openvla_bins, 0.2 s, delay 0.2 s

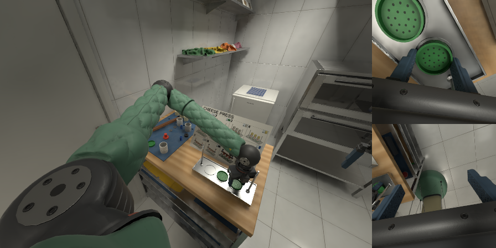R 567 154 371, 0 82 57, 74 38 -55, 110. L 257 300 629, 0 82 57, 100 -5 6, 59. Base. Head 42 34. Camera 1541, -1 -82 -57

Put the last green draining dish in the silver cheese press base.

128 128 128 128 128 128 255 127 128 128 128 128 128 161 128 128 128 128 128
